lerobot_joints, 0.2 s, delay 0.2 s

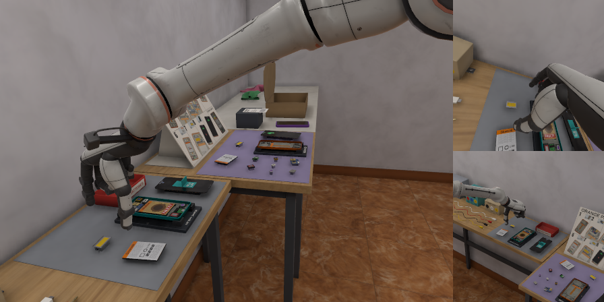R joints -12 24 89 -10 28 4, 773 181 79, 8 10 -99, 99 8 9, 75, tips 22 2 177, 22 135 178, 9 62 106, -14 57 93, -30 55 84. Torso joints 357. Camera 199 419 409, 63 -69 -35, -75 -66 -5
{"j1.pos": -12.4, "j2.pos": 24.2, "j3.pos": 89.1, "j4.pos": -9.6, "j5.pos": 27.9, "j6.pos": 4.3, "grip.pos": 55, "thumb_x.pos": 21.6, "thumb_y.pos": 2.1, "thumb_z.pos": 176.7, "index_x.pos": 21.7, "index_y.pos": 134.5, "index_z.pos": 178.2, "middle_x.pos": 9.1, "middle_y.pos": 61.8, "middle_z.pos": 105.6, "ring_x.pos": -13.9, "ring_y.pos": 57.3, "ring_z.pos": 93.5, "little_x.pos": -29.9, "little_y.pos": 55.4, "little_z.pos": 84.3, "t1.pos": 357.3}

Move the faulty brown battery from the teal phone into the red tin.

{"j1.pos": -12.5, "j2.pos": 21.9, "j3.pos": 93.0, "j4.pos": -27.4, "j5.pos": 26.5, "j6.pos": 35.2, "grip.pos": 35, "thumb_x.pos": 21.6, "thumb_y.pos": 20.1, "thumb_z.pos": 176.7, "index_x.pos": 21.8, "index_y.pos": 113.6, "index_z.pos": 178.1, "middle_x.pos": 9.1, "middle_y.pos": 61.8, "middle_z.pos": 105.8, "ring_x.pos": -14.0, "ring_y.pos": 57.5, "ring_z.pos": 93.1, "little_x.pos": -29.5, "little_y.pos": 55.4, "little_z.pos": 84.6, "t1.pos": 357.3}
